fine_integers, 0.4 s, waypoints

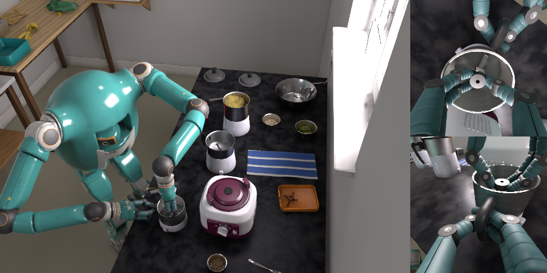R 450 -71 49, 38 83 -42, 91 -42 -1, 0, tips 0 6 140, 12 -3 142, -12 -3 143. L 514 -40 81, 0 0 -100, -83 55 0, 18, tips 0 18 145, 12 -17 146, -12 -17 146. Base. Camera 1244 -508 1244, -53 49 -69, 72 69 -6
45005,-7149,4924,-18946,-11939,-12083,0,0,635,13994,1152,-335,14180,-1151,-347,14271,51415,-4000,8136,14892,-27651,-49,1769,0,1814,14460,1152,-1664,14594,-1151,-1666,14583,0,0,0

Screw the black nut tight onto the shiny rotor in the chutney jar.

44958,-7185,4911,-18937,-11948,-12066,0,0,1095,13485,1152,-866,13959,-1151,-996,13877,51547,-3917,8131,9476,-29935,-16,242,0,-54,13654,1151,-212,14043,-1152,-280,14084,-2,-3,-3
